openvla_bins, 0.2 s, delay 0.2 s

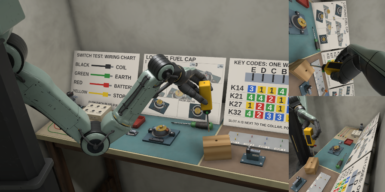R 221 4 1414, 74 62 26, 8 -47 88, 36, tips 20 28 148, 27 83 149, 5 83 150, -16 82 145. Camera 949, -16 -87 -46

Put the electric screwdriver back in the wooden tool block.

132 132 128 128 128 128 46 128 128 128 128 128 128 128 128 128 128 128 128
